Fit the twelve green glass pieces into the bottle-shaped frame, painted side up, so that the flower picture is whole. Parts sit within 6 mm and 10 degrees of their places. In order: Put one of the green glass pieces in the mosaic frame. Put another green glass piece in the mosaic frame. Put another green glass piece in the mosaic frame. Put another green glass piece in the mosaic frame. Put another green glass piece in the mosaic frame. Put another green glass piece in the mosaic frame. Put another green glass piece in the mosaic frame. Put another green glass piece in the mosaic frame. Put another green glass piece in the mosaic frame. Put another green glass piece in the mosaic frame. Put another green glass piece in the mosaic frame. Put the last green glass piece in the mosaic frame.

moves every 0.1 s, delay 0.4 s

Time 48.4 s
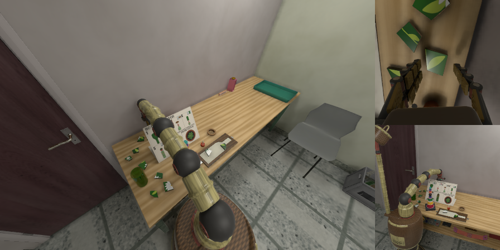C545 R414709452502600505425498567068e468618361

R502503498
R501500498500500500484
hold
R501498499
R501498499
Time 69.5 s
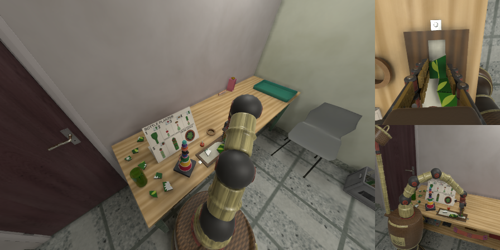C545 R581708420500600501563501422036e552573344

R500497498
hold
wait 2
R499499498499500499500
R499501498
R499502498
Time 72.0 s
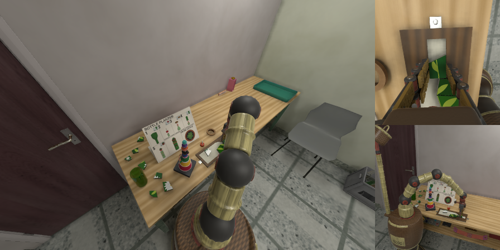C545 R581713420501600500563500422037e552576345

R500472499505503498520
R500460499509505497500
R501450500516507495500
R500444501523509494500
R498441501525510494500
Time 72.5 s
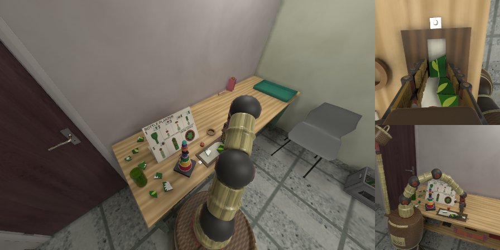C545 R581709420502600502562501421044e551571341

R497439501523511496500
R492440503518510499500
R486440504511509502500
R476444505506508505500
R465449507504506506500
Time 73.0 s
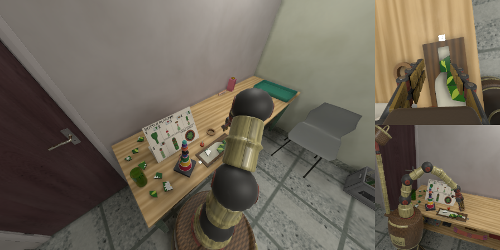C545 R581684421513594533552522417059e543555321

R455458507503504507500
R448465508502503508500
R443474508501503509500
R441480509501503509500
R439485510501503509500
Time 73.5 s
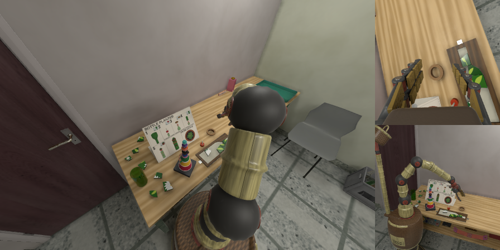C545 R568651424515585550535543417064e531542300

R438487510501503509500
R438490509501502510500
R437493509500502510500
R437495509500503510500
R437496509499504510500
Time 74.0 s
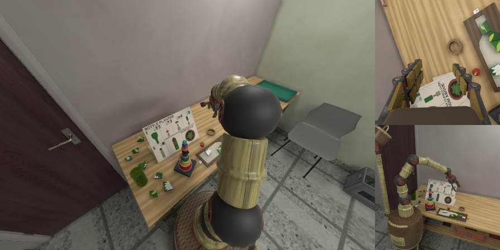C545 R536639430506585552522550416064e525540298

R437497509499504510500
R437498509499504510500
R437500509499504510500
R437500510499504510500
R437500509497505509500
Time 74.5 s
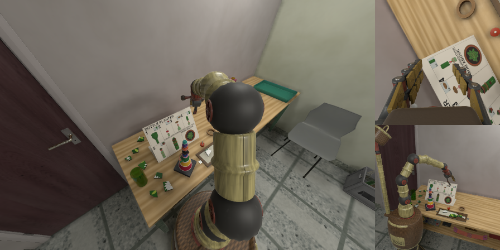C545 R503636435494585552507552415064e519541303

R437500509495505508500
R441501508491505506500
R448502507484505501500
R454503506480504498500
R462507505481504496500
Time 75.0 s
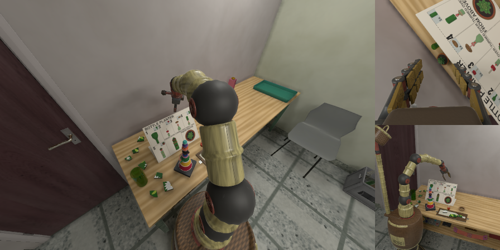C545 R469636441485586549490548413064e509546314

R470510503483504495500
R475510502484504495500
R479521500485506495500
R487542499487510495500
R493559499491513497500
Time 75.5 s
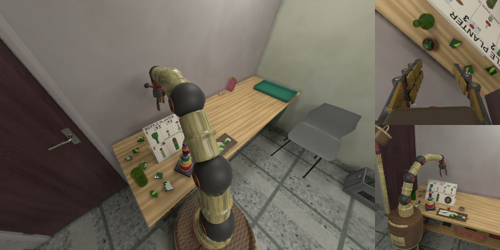C545 R445638444490596525482523404064e496557332

R498563498497514499500
R500561497500513500500
R501559497501513500500
R501560498501512500500
R500559498500511501500
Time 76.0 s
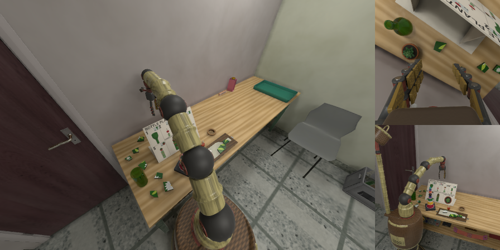C545 R436660445500600500465500406064e484581351

R500552498500509501500
R501542498501507500500
R502531498501505500500
R501522498
R501513498
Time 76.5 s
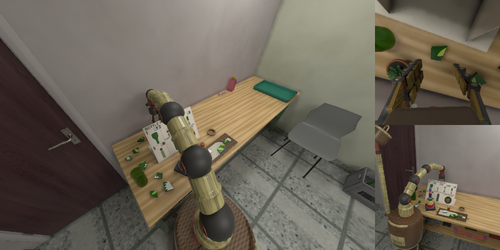C545 R435693445500600499445499417064e481592356

R500504499
hold
hold
hold
R502503498501500500492
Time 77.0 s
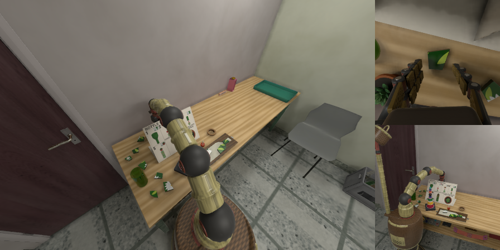C545 R435707445500600500440500420064e480598358

R502508498
R502511498
R501512499501501500500
R501510499
R501507498
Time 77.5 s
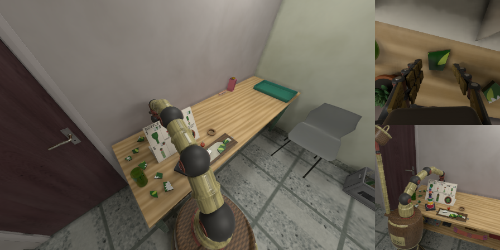C545 R436709445500600501440501420064e480598358

hold
R500500499500500500484
R500499499
R500499498
hold
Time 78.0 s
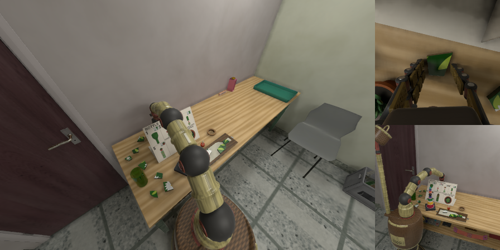C545 R436714445500600501439501420056e480600359

hold
hold
R500488499500500501495
R500476499
R500461499500499500500
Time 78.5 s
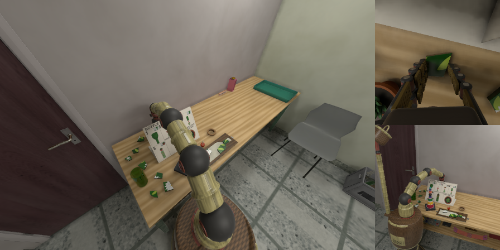C545 R436715445500600501439501420044e480601359

R500452498500497500500
R500441500500496500500
R500436500499497500500
R500434499499497500500
R500434499500496500500
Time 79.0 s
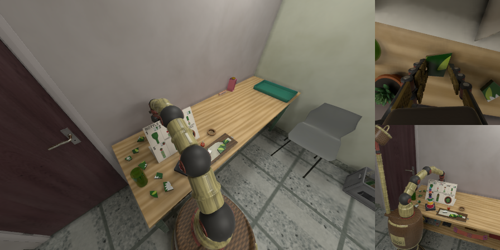C545 R436700444499600502441501419044e481593356

R501433500500495500500
R502433500502495500500
R504438499509496504500
R507442498516497508500
R518455495520499509500
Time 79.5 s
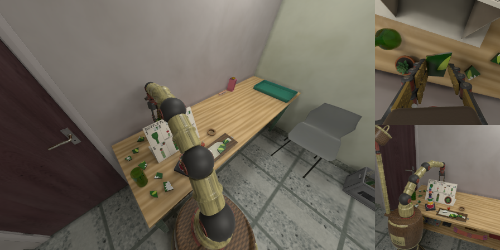C545 R436666445499600501447500415044e484580351

R529473492521500509500
R536486491521501508500
R546491488518502506500
R556495485514503504500
R562497483508504501500
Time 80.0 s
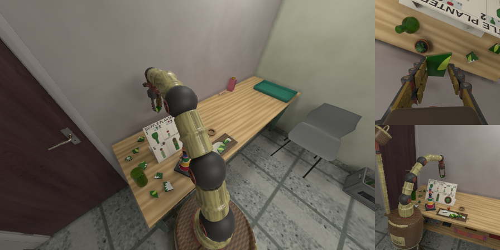C545 R443640444486594530450519416044e497555330

R563497482503505498500
R563498483500505496500
R563500483499505496500
R562500482499506496500
R563501482499507496500
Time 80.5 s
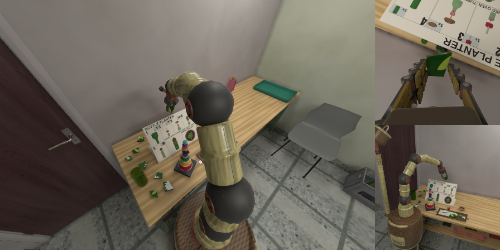C545 R472638436483584551444534425044e513543307

R563502482499507496500
R562505482499507496500
R562509483499507496500
R562512483498508496500
R560516483499508497500
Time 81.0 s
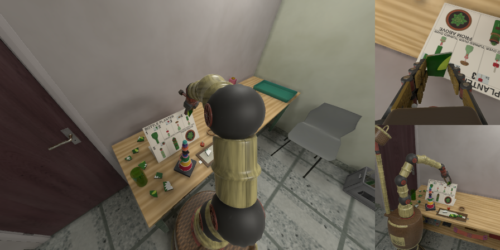C545 R506639427493585552438537431044e522540296

R558521483499508497500
R553531484498507497500
R547539486497506497500
R537549488494504497500
R526555491490502499500
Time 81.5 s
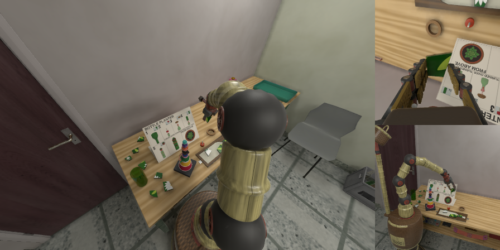C545 R539648418504586552431540439044e526540292

R515559493482500501500
R508559495476498504500
R503557496476498504500
R501553496479498504500
R499545495485498503500
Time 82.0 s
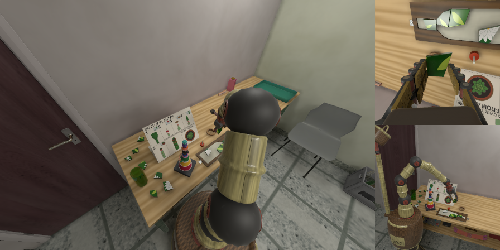C545 R556675413508593536428530437044e533547309

R499535496492498502500
R499524497497499500500
R500515498
R500507499
hold
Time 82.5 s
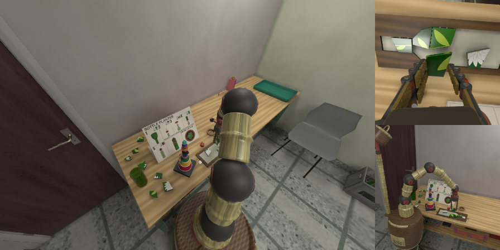C545 R557703411500600502430502429044e539563335

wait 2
R500499499500499500500
R499501498
R499503498
R500503498
R501503498
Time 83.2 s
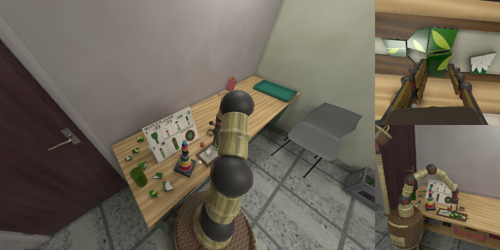C545 R557708411501600501430502428044e540566338

R501502498
R501502498
R500502499
R500502499
R500501499
